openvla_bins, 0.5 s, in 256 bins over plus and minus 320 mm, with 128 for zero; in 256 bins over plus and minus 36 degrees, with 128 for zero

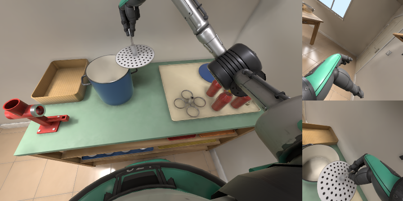R -81 -273 450, -1 57 82, -62 -65 44, 0, tips 14 41 124, 25 55 127, 6 49 123, -10 42 56, -22 42 51. L -650 110 262, -60 -42 68, 78 -50 37, 96, tips 15 12 123, 21 -106 124, 4 -106 125, -13 -107 122, -28 -104 102. Base. Camera 542, 1 -57 -82

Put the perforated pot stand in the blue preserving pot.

91 139 121 128 96 82 0 128 128 128 128 128 128 128 128 128 128 128 128 128 128 128 128 128 128 128 128 128 255 128 128 128 128 128 128 128 128 128 128 128 128 128 128 128 128 128 128
